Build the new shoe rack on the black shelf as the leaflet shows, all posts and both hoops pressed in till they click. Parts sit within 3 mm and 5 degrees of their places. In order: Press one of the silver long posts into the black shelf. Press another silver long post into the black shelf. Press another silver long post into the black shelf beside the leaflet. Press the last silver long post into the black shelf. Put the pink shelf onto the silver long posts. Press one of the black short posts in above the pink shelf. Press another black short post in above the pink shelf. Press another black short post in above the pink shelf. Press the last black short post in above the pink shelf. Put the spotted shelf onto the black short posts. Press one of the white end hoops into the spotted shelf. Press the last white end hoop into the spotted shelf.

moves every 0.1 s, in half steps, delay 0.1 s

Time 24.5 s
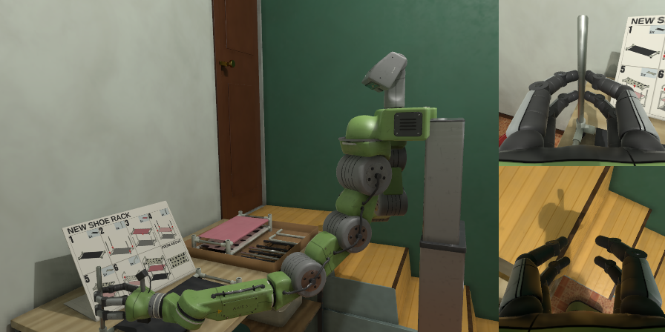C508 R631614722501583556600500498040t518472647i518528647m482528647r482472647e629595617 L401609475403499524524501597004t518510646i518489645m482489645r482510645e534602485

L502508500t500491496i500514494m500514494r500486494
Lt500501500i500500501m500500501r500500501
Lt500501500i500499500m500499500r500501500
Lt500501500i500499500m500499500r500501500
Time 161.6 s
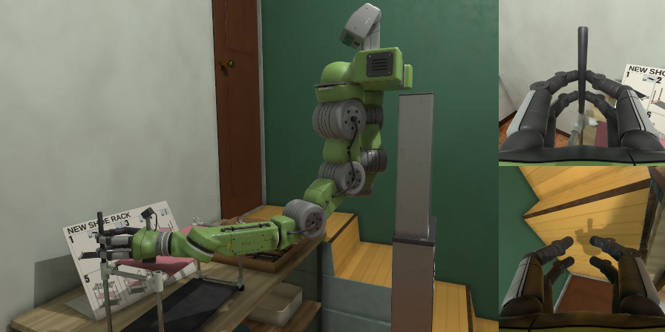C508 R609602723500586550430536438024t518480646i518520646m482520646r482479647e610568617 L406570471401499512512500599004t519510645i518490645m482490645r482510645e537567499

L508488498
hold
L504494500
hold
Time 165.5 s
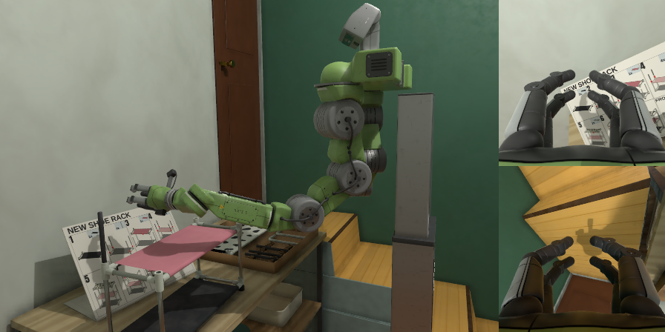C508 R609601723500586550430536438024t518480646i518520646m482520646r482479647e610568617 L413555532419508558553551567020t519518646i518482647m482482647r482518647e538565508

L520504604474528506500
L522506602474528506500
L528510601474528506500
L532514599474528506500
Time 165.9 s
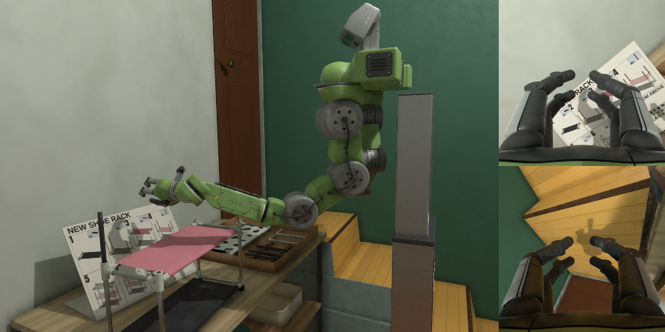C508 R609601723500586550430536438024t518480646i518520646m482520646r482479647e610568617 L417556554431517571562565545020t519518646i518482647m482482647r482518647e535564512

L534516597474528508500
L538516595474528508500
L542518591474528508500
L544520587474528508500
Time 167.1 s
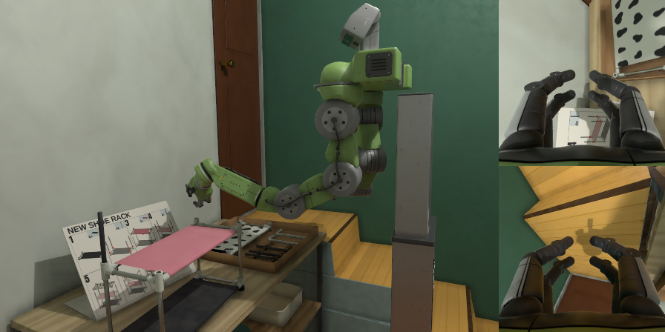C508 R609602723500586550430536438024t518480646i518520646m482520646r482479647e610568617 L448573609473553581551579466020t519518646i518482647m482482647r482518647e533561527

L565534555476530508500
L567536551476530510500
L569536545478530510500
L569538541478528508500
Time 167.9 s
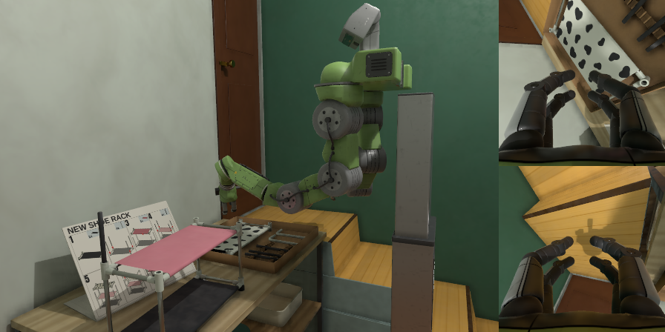C508 R609602723500586550430536438024t518480646i518520646m482520646r482479647e610568617 L477590628496576565517565426020t519518646i518482647m482482647r482518647e536560537

L570538521478530510500
L570540515478530508500
L570540511478528508500
L568540509478530510500
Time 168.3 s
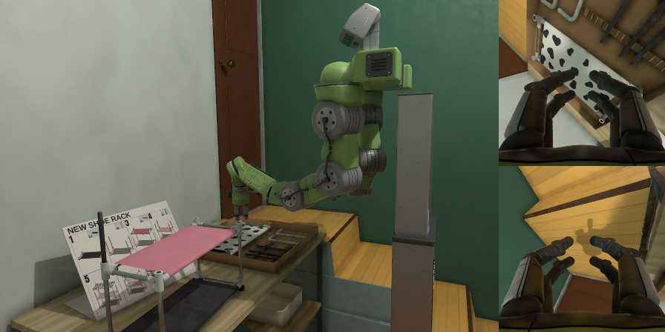C508 R609602723500586550430536438024t518480646i518520646m482520646r482479647e610568617 L492599632503586551496551414020t519518646i518482647m482482647r482518647e539560542

L568542505476530508500
L566544499476528508500
L564548491476528508500
L562550487476528506500
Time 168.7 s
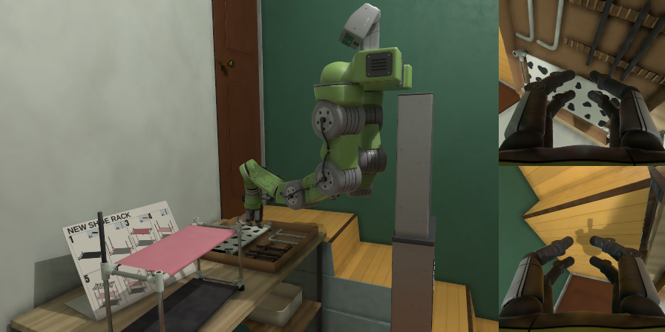C508 R609602723500586550430536438024t518480646i518520646m482520646r482479647e610568617 L506609633506594535475535410020t519518646i518482647m482482647r482518647e543560546

L560552485476528504500
L556554485476524504500
L546550489482520504500
L534544493488514504500
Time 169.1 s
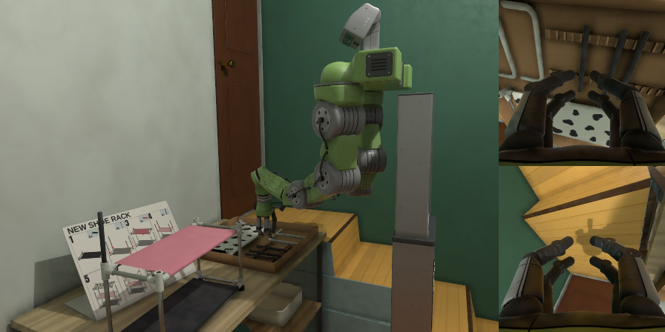C508 R609602723500586550430536438024t518480646i518520646m482520646r482479647e610568617 L518620630507598517457518412020t519518646i518482647m482482647r482518647e547560549

L518534496494508502500
L508522498
L502508498500500500500
L502502498
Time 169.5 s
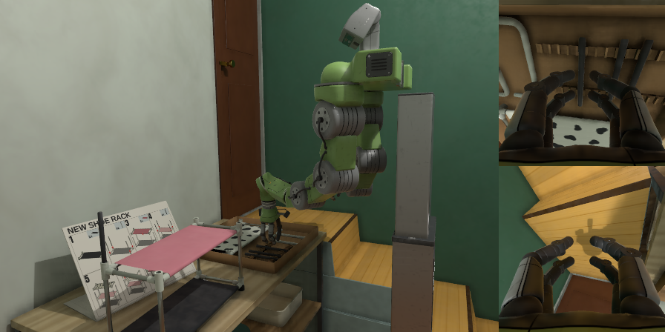C508 R609602723500586550430536438024t518480646i518520646m482520646r482479647e610568617 L522627629507599512452514413020t519518646i518482647m482482647r482518647e548562551

hold
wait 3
L500498496
L498498494
hold
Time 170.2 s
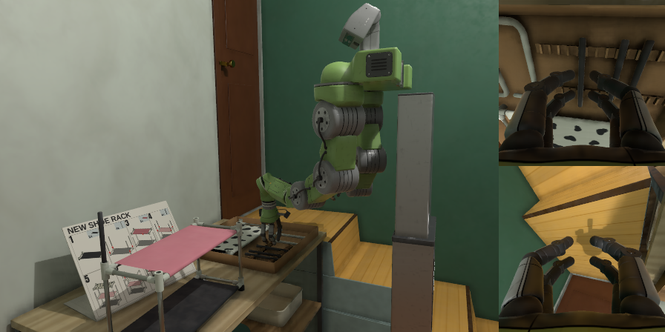C508 R609602723500586550430536438024t518480646i518520646m482520646r482479647e610568617 L522627629507599512452514413020t519518646i518482647m482482647r482518647e548562551

hold
hold
L502508500500502500500
L504516502
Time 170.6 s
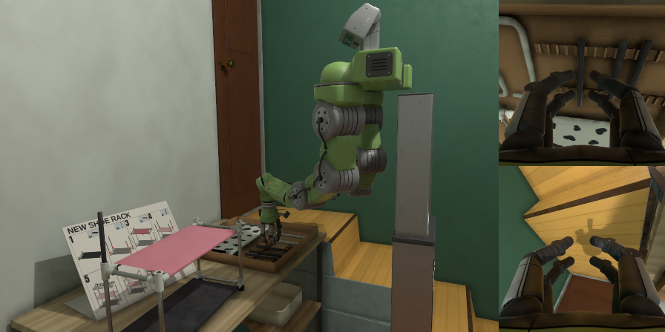C508 R609602723500586550430536438024t518480646i518520646m482520646r482479647e610568617 L521627629507599512452514413020t519518646i518482647m482482647r482518647e548562550

L504524504500502500500
L504528506
L504530504
L502526502
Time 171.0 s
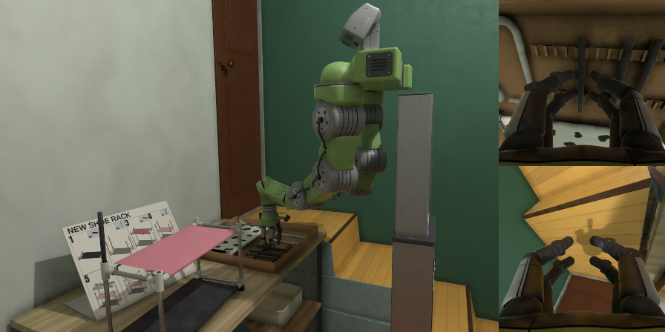C508 R609602723500586550430536438024t518480646i518520646m482520646r482479647e610568617 L522632630507599512451514414020t519518646i518482647m482482647r482518647e548562552

L502520498
L502512500
L502506498
hold
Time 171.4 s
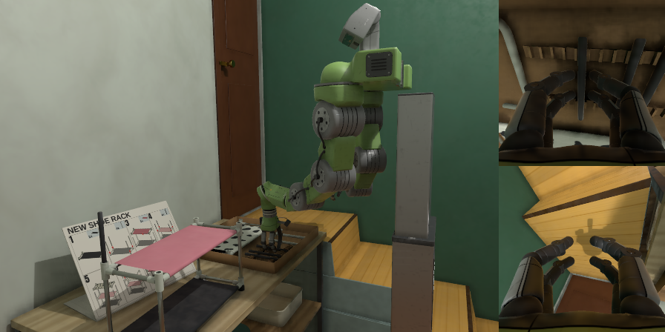C508 R609602723500586550430536438024t518480646i518520646m482520646r482479647e610568617 L522636631507599512451514414020t519518646i518482647m482482647r482518647e548563553

hold
hold
Lt500496500i500505500m500506500r500494500
hold
Lt500495500i500505500m500506500
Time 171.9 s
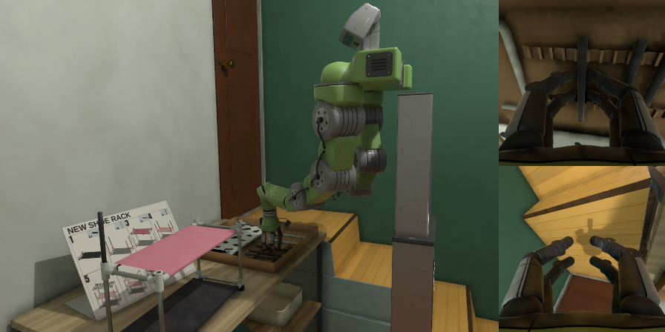C508 R609602723500586550430536438024t518480646i518520646m482520646r482479647e610568617 L522637631507599512451514414016t519516646i518484647m482484647r482516647e548563553

Lt500496501i500506500m500506500r500494500
Lt500496501i500505500m500501500r500494500
Lt500499500i500502499m500503499r500498499
Lt500496497i500506496m500508496r500493496
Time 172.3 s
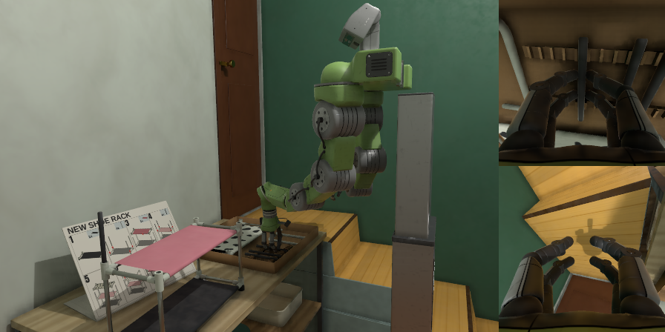C508 R609602723500586550430536438024t518480646i518520646m482520646r482479647e610568617 L522637631507599512451514414009t519512648i518487648m482487648r482512648e548563553

Lt500493496i500512494m500514494r500488494
Lt500491495i500514493m500516493r500485493
Li500513495m500515494r500486494
L500494498t500492497
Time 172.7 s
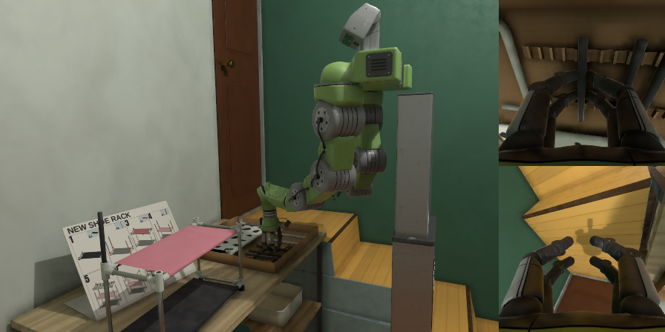C508 R609602723500586550430536438024t518480646i518520646m482520646r482479647e610568617 L522637631507599512451514414007t519511646i518489646m482489647r482511647e548563553

L500488496
L498476496
L494464496502498500500
L482450498506492498500
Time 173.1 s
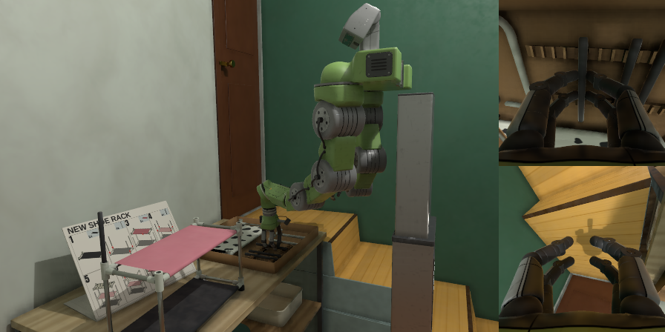C508 R609602723500586550430536438024t518480646i518520646m482520646r482479647e610568617 L522634631507599512451514414007t519512646i518489646m482489647r482511647e548563552

L468444495510486498500
L450438499516480496500
L438440499520474496500
L430440499522470496500
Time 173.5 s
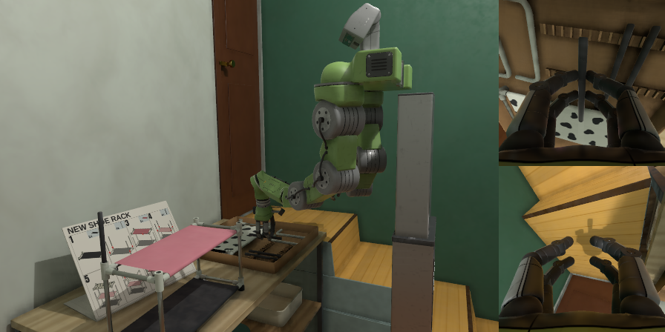C508 R609602723500586550430536438024t518480646i518520646m482520646r482479647e610568617 L514622631507597522462523411007t519512646i518489646m482489647r482511647e546561549

L428442497522468496500
L426444491522468494500
L426448485522468494500
L424450479520468494500
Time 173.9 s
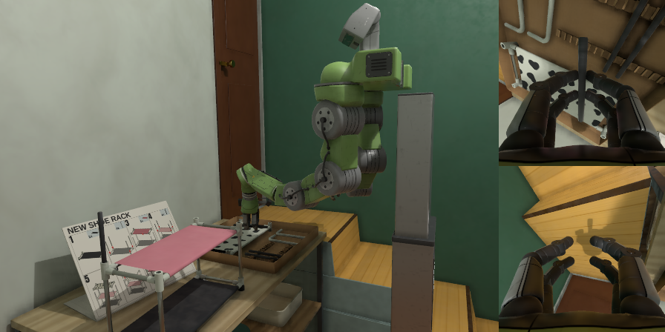C508 R609602723500586550430536438024t518480646i518520646m482520646r482479647e610568617 L498610631503592538484538409007t519512646i518489646m482489647r482511647e542560545

L424452471520468494500
L425452467520468494500
L425454463520468492500
L427454459522466492500
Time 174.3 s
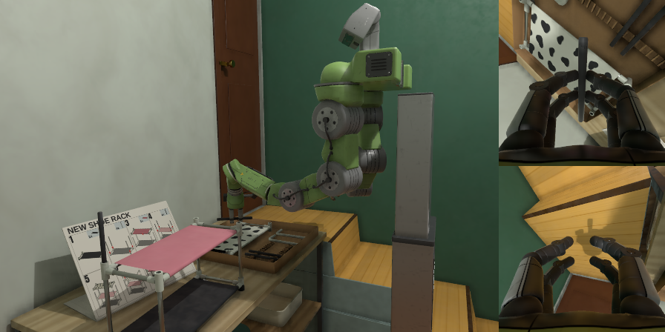C508 R609602723500586550430536438024t518480646i518520646m482520646r482479647e610568617 L482600626497586551507552415007t519512646i518489646m482489647r482511647e538560540

L427454451520466494500
L429454447520468494500
L429454445522468492500
L431456441522468492500
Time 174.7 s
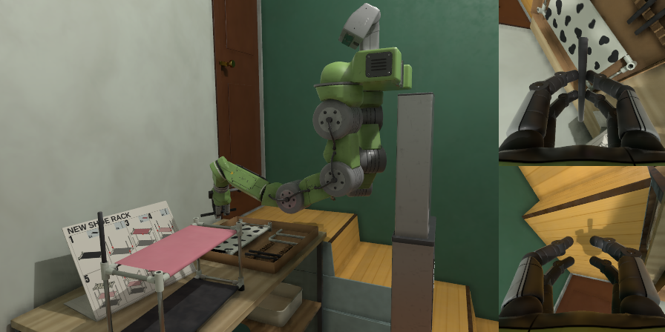C508 R609602723500586550430536438024t518480646i518520646m482520646r482479647e610568617 L466590616488578562529562427007t519512646i518489646m482489647r482511647e535559535

L433456435522468492500
L435456429522468494500
L437456425522468494500
L439458423522468492500
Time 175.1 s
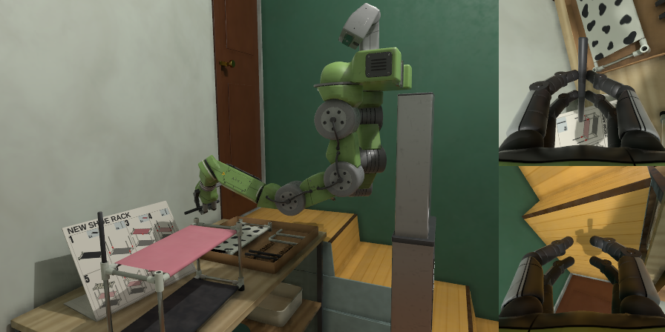C508 R609602723500586550430536438024t518480646i518520646m482520646r482479647e610568617 L451580603477568570547571447007t519512646i518489646m482489647r482511647e534559528

L443458419522468492500
L447458415522468494500
L452460411522470494500
L456460407524470494500
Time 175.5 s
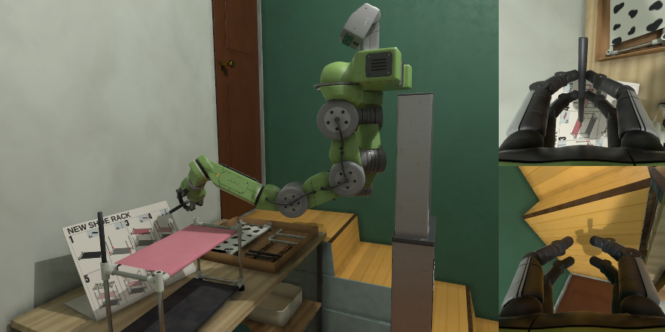C508 R609602723500586550430536438024t518480646i518520646m482520646r482479647e610568617 L439572586464558573561574472007t519512646i518489646m482489647r482511647e533559522

L458460405524470494500
L464462401524470494500
L468464397524470494500
L474468396524470494500
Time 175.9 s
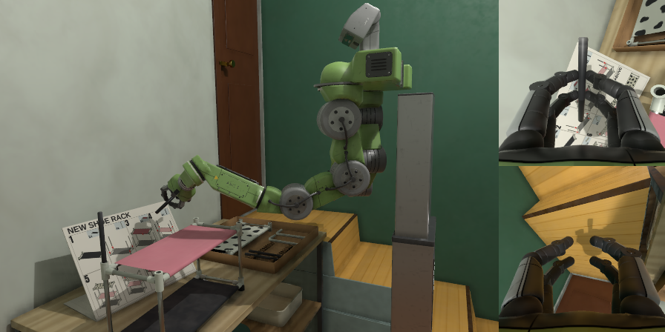C508 R609601723500586550430536438024t518480646i518520646m482520646r482479647e610568617 L430563566450547573568574499007t519512646i518489646m482489647r482511647e533558516

L478466396526470496500
L482468394526470496500
L488470392526470496500
L492472392526472496500
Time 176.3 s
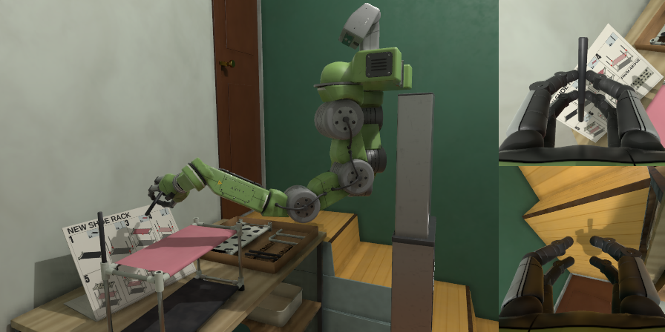C508 R609601723500586550430536438024t518480646i518520646m482520646r482479647e610568617 L424556544437536569568569527007t519512646i518489646m482489647r482511647e536559510

L498474392526472496500
L504474390528472496500
L510478390528472496500
L514480390528474498500
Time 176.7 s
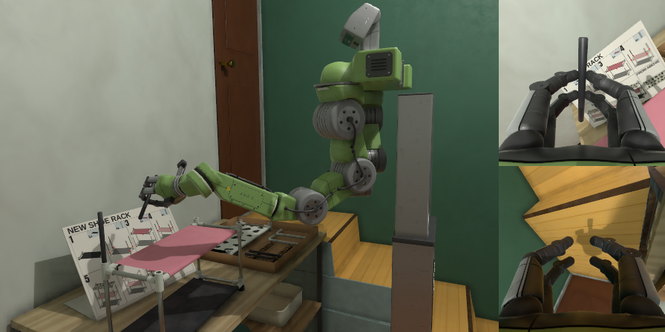C508 R609601723500586550430536438024t518480646i518520646m482520646r482479647e610568617 L424551520425525561562558553007t519512646i518489646m482489647r482511647e540560506

L518482390528474498500
L524486390528474498500
L528488392530474501500
L532490395530474501500
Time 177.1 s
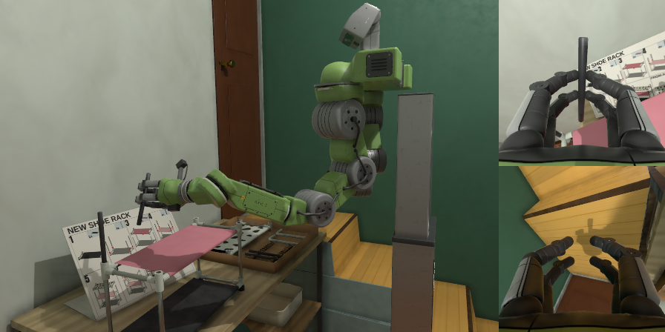C508 R609601723500586550430536438024t518480646i518520646m482520646r482479647e610568617 L427547497414515550551544574007t519512646i518489646m482489647r482511647e544560502

L538494397530474501500
L542500401530474501500t500491496i500511496m500513495
L544510405530476499500
L546518409532476499500
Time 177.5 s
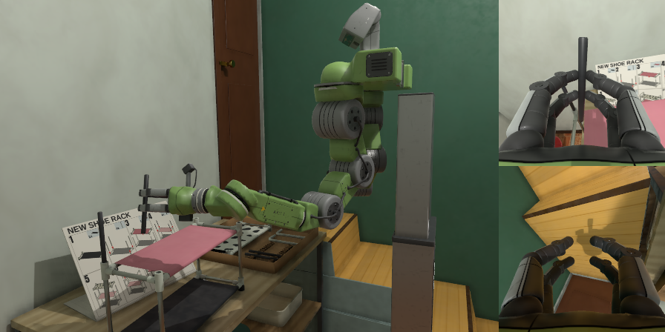C508 R609601723500586550430536438024t518480646i518520646m482520646r482479647e610568617 L435546475407505535536526590007t519511646i518489646m482489647r482511647e549562501

L545526415532478499500
L541528425528480500500
L535528439522484500500
L525526458516488498500
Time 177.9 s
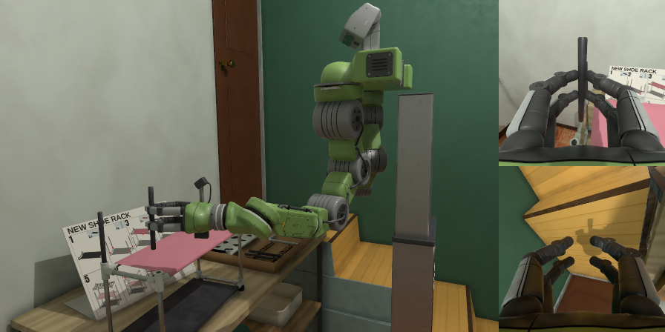C508 R609601723500586550430536438024t518480646i518520646m482520646r482479647e610568617 L443551458402500522522506597007t519511646i518488646m482489647r482511647e554563501

L512520478
L504512492502498500500
L502504498
hold
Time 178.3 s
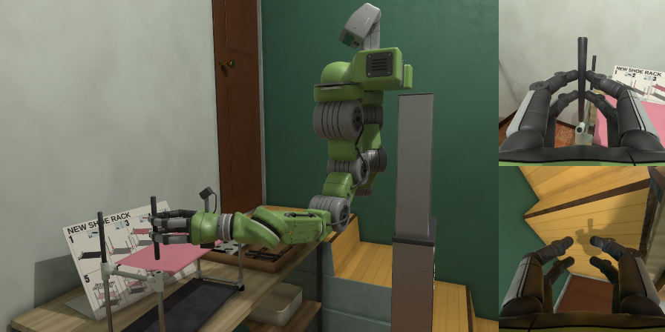C508 R609601723500586550430536438024t518480646i518520646m482520646r482479647e610568617 L445555453402500518518500598007t519511646i518488646m482489647r482511647e555564501

hold
hold
hold
L502500500
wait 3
L502506498
L502516496
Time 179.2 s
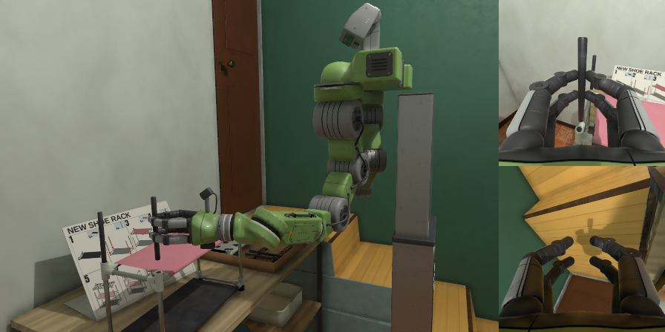C508 R609601723500586550430536438024t518480646i518520646m482520646r482479647e610568617 L446555453402500518518500598007t519511646i518488646m482489647r482511647e555565501

L502524496
L502526496
L502522496
L502518498
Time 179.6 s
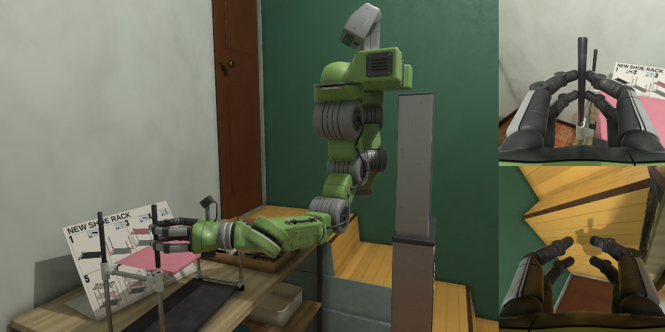C508 R609601723500586550430536438024t518480646i518520646m482520646r482479647e610568617 L446560453402500518518500598007t519511646i518488646m482489647r482511647e555566501

L500512500
L500510500
L502512500
L502514500
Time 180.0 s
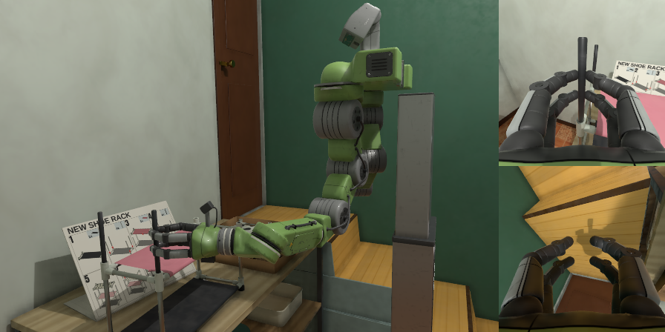C508 R609601723500586550430536438024t518480646i518520646m482520646r482479647e610568617 L446563452402500518518500598007t519511646i518488646m482489647r482511646e555566501

L502512500
L502510500
hold
hold
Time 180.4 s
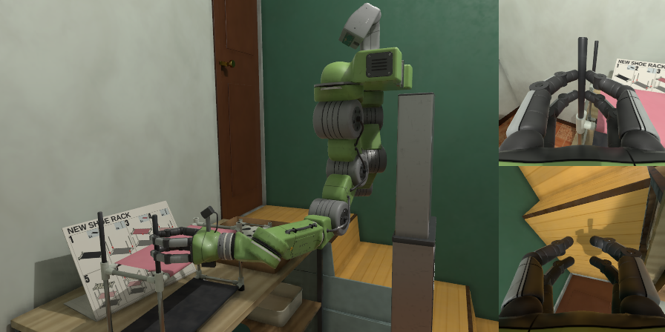C508 R609601723500586550430536438024t518480646i518520646m482520646r482479647e610568617 L446566453402500518518500598007t519511646i518488646m482489647r482511646e555567502

hold
L502506498t500483491i500525487m500526486r500474486
L502514498t500472483i500539474m500540472r500460472
L500524500t500467477i500546464m500547462r500454462
L500528500r500454463
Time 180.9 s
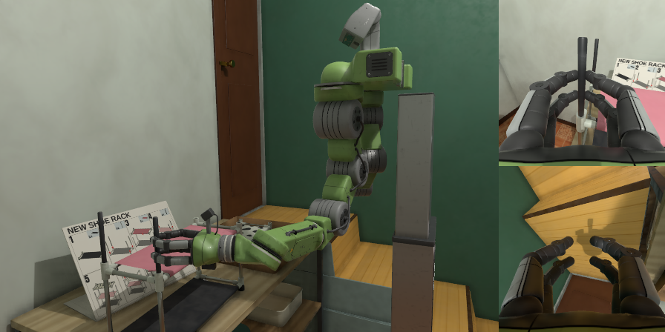C508 R609601723500586550430536438024t518480646i518520646m482520646r482479647e610568617 L446567452402500518518500598005t519510645i518489646m482489646r482510646e555567501

L502532500r500455464
L502532500t499469479
L502518500i500546464
L500504500
